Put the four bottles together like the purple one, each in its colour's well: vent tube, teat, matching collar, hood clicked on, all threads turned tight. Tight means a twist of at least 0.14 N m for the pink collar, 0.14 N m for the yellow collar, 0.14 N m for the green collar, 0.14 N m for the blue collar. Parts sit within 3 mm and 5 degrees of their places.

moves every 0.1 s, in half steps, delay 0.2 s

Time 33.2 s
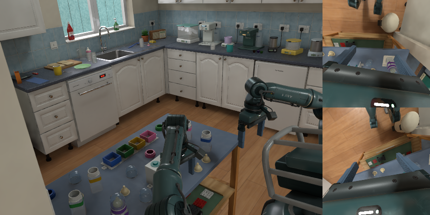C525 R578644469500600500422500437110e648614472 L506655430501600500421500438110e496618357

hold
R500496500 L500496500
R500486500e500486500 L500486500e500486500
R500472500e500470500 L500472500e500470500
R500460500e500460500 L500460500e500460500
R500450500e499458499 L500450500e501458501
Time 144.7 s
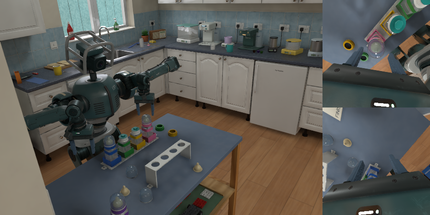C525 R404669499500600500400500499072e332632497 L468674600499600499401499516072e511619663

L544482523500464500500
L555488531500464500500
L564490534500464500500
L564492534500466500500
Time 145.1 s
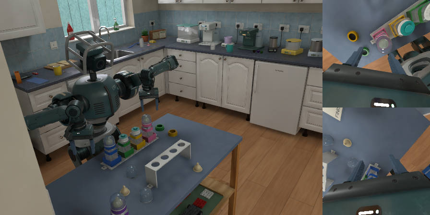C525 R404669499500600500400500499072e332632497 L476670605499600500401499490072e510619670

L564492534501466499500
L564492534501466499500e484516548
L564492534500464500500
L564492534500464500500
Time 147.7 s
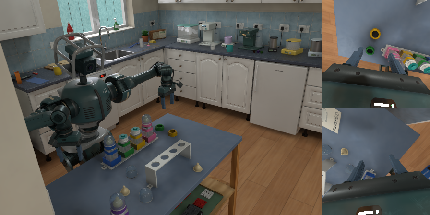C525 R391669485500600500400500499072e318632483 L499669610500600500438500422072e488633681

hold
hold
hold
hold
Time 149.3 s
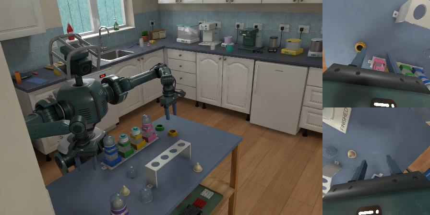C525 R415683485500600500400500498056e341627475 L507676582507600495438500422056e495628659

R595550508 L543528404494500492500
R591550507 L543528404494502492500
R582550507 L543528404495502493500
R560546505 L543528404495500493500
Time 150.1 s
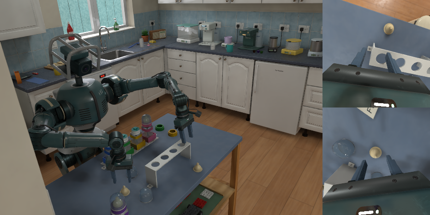C525 R444703487500600501400500498056e372634477 L526689540515598487437499422056e497632619

L533542428495500493500
R500500500 L523544451495500493500
L513542474494500495500
L508530491496500496500
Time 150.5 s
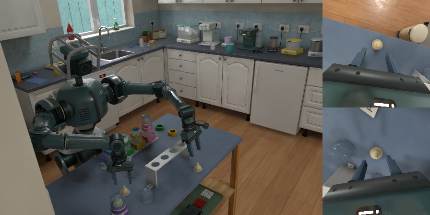C525 R444704487501600500400501498056e372634477 L532698524519597484437500422056e491639602

L503516497
L501508499
L500502500
hold
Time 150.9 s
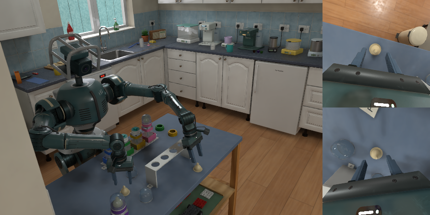C525 R445704487501600500400501498056e372634477 L533703523521596482437499422056e491642601

hold
L500500500
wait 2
R499520501e504500501 L500520500
R500540503 L500540500
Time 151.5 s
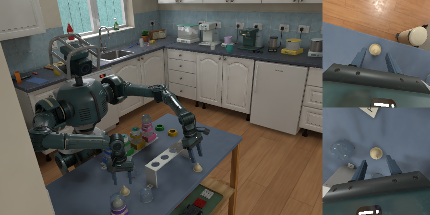C525 R445704487501600500400501498056e372634477 L533703523521596482438499422056e491642601

R500546503500498500500 L500550500
R500544500 L501546499
R500534500 L500534500
R500524500500500500473 L500522500500500500473
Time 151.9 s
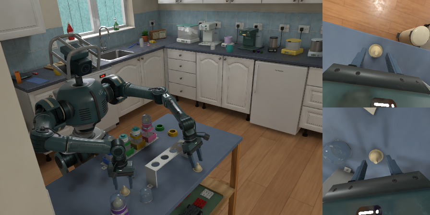C525 R444713488501600500400501497056e373637477 L533713523521596482438499422056e491647600

R500512500 L501512501
R500506500 L500508500
R500504500
hold
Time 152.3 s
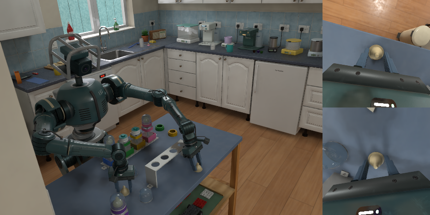C525 R445717487501600500400501497037e374639477 L533716523521596482438499422034e491649600

hold
hold
L500502500500500500496
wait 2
L500488500
L500468500500498500500
Re500502500 L497440503500490500500e505460507
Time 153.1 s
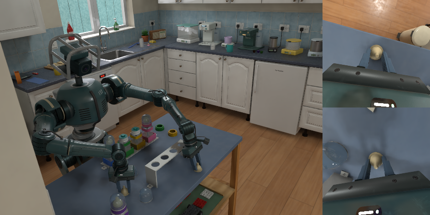C525 R445717488501600500400501497033e374639477 L533716523521596482438499422032e491649600

L490420508500484500500e506446511
L481406515500480500500e508440524
L470404524500478500500e509438535
L455412535501478501500
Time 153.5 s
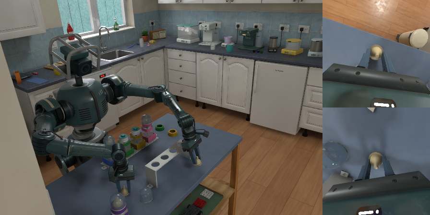C525 R445717488501600500400501497033e374639477 L532704524523596484443499418032e492641602

L441422544501480501500
L430438550500480500500
L422450556500478500500e506456556
L418464558500478503500e501460552
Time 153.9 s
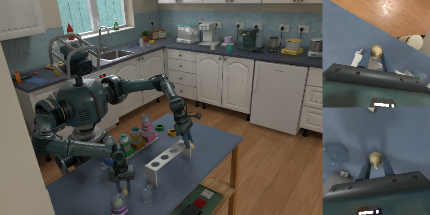C525 R445717488501600500400501497033e374639477 L521682532526596488459500409032e494626615

L412472561500480503500
L411482563501480501500
L410488564501478501500
L410494564501478501500e496480531
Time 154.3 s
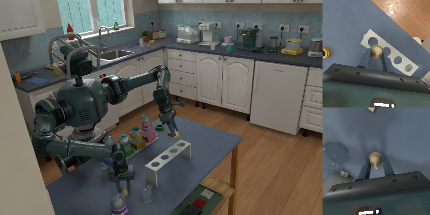C525 R445717488501600500400501497033e374639477 L502674546527596492474499404032e495619626

L410498564501480501500e494478527
L411498563501480501500e494480522
L410498564501478501500e492478515
L410498564500478503500e491478510
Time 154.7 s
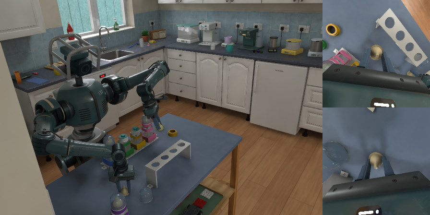C525 R444717488501600500400501497033e374639477 L485673558529596496487499401032e494616631

L410498564500480503500e488476505
L414500560501480501500e486474495
L423504552501480501500e485474487
L443514540501480501500
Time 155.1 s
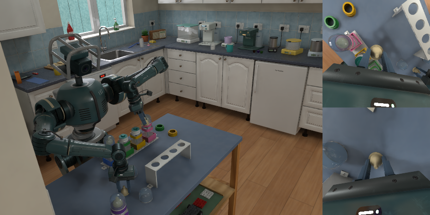C525 R444717488501600500400501497033e374639477 L463672574529596501505499400032e491609634

L462522525500482503500
L479522511
L494516503501498501500
L500508500
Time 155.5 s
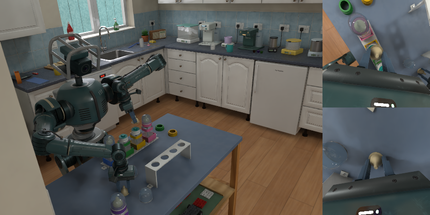C525 R444717488501600500400501497033e374639477 L453675582528596505518499402032e490606631

hold
hold
hold
hold
L501514496501500501500
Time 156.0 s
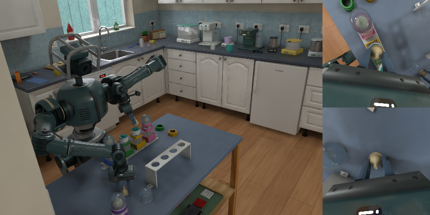C525 R444717488501600500400501497033e374639477 L452677582528596505519500402032e490607630

L501528496
L500534497501500501500
L500532500
L500524500
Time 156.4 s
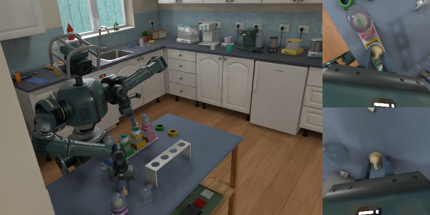C525 R444717488501600500400501497033e374639477 L452682582527596506519501402032e491609627

L500516500500500500520
L500512500
hold
L500498500
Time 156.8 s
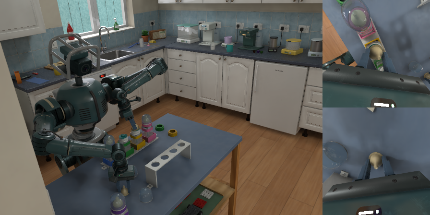C525 R444717488501600500400501497033e374639477 L452685582527596507519501402045e491611626

hold
hold
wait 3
R500488500 L500488500500500500524
R499470501 L500474500
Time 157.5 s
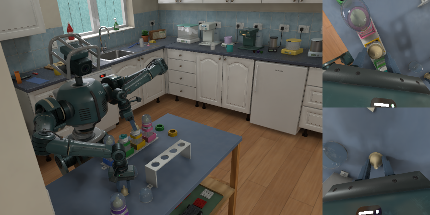C525 R444717488501600500400501497033e374639477 L452685582527596506519501402052e491611626

R499442510499496499500 L500456500499496501500e490476523
R498422523499490499500 L500440503500492503500
R497416543500490500500 L508440512499482504500
R493420561500490503500 L515450525497470506500
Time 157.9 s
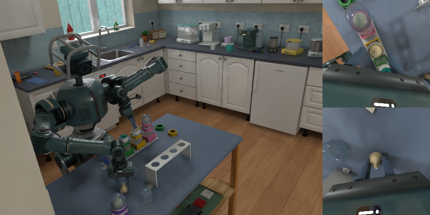C525 R444708489501600500400501494033e372634477 L452678582526596507521501402076e490607630

R493428580500490503500 L529466545499466507500
R492440590500490500500 L540482563498464509500
R489452595500490500500e518460519 L546500574496464507500
R491456600500490500500 L551512578497464506500
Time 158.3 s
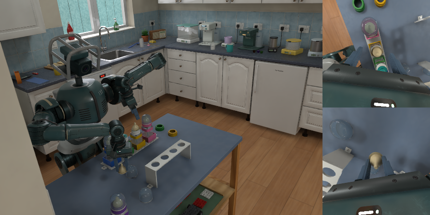C525 R443691504501600500401501487033e373625480 L457668589519598511542501409076e491609647

R490462601501490501500 L551520578497466506500e487564613
R490466601501490501500 L552526577495466506500e475572612
R488468600500490500500 L551532575496466504500
R488468603500488500500 L550538572496464504500
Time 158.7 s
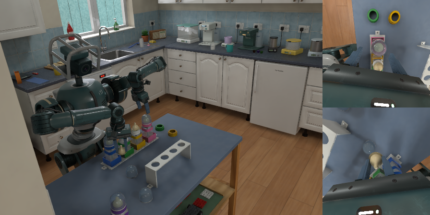C525 R441681526501600499402501479033e380617485 L468671606511599511565502424076e488624673

R488468603500490500500 L546548566494464503500
R490470601501490501500 L543558560494466503500
R490482591501490501500 L537572552494466503500
R492498574500490500500 L529580542494464503500
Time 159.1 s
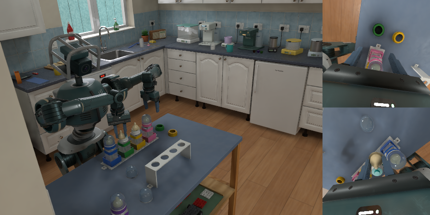C525 R438674548501600499404501471033e390610495 L479680622504600509583502445076e477643692

R495514550500490500500 L520580529493464502500
R497526527500492500500 L514574515493466502500e463532526
R498526511 L507562507493468502500e474526514
R500518503 L503546500494474500500
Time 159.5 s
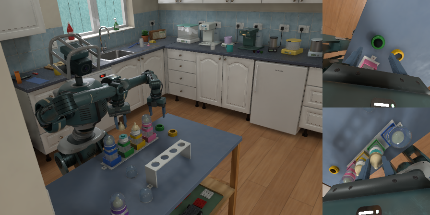C525 R437675563501600499407500464033e397609502 L484697630499600504595502469076e467653700

L500532500497484500500
L500518500
hold
R500500500 L500502500
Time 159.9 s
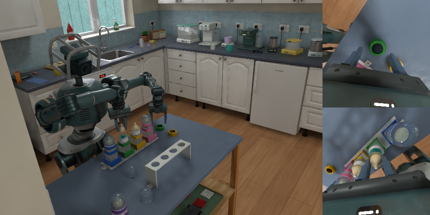C525 R437678564501600499407500463033e398610502 L485707630498600501599502485076e464655702

hold
hold
hold
R501516499 L503528500
R501530499501500499500 L506552500
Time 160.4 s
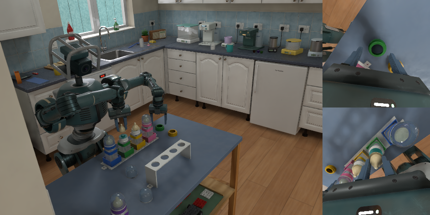C525 R437678564501600499407500463033e398610502 L485707630498600501599502485076e464654702

R501534499 L506546500
R501532499 L503526500499500499478
R499524501 L500512500e501486501
R500514500500500500519 L500506500500500500500e504488498
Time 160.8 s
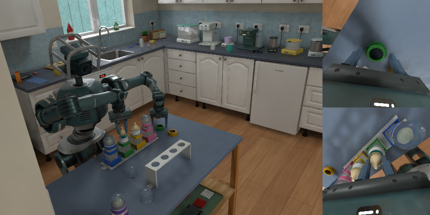C525 R437684563502600499407501463033e399613501 L486716630498600501599502485076e465653701

hold
R500498500
hold
L500500500500500500496
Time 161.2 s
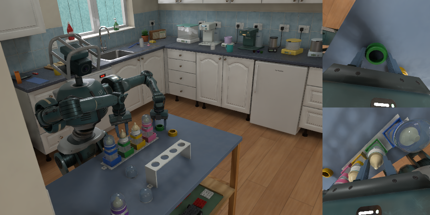C525 R437687563501600499407501463043e400614501 L486717630498600501599502485058e466652701

hold
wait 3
R500488500500500500524 L500486500
R500472500 L499470499
R500454500 L499448499
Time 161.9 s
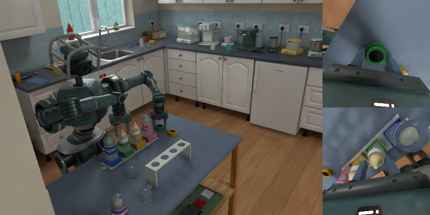C525 R437685563501600499407501463052e399614501 L486716630498600501599502485057e466652701

R500444497 L497428497
R506448484501504501500 L494412492
R514464467501508501500 L489404488
R521486441500510500500 L485402478
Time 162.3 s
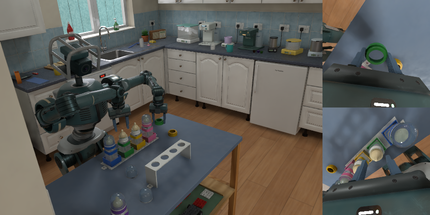C525 R438674562501600500407501464063e396610501 L485701629498600500599502485057e466652701

R529502421500510500500 L479404470
R535516408500508500500 L470410459
R538522405500508500500 L463420448
R538524405500510500500 L454434437
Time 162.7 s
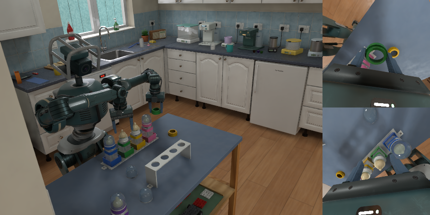C525 R442673549501600500404501470076e391611496 L481682624499600501599501485057e472648697

R536524406500510500500 L448448429e552426428
R536524406499508499500 L444464422500500500500e544416418
R535526405499508499500 L441478419
R535526405499510499500 L438492417
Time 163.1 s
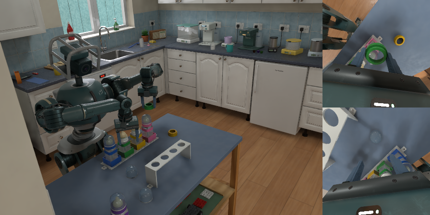C525 R451679527500600500403501477076e387618489 L471668610499600501599501485057e484635683

R536524406499510499500 L439500415
R535522408500508500500 L439504415
R536524406500508500500 L439506415e504446385
R538526407500510497500 L438506414e494450384
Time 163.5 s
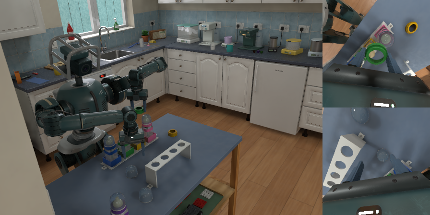C525 R459685504500600500401500485076e387625486 L456667590499600502599501484057e492616655

R536528409500510497500 L439506415e486460385
R533534416499508499500 L445508421
R528540431499508499500 L451512429
R522542455499508499500 L463520448
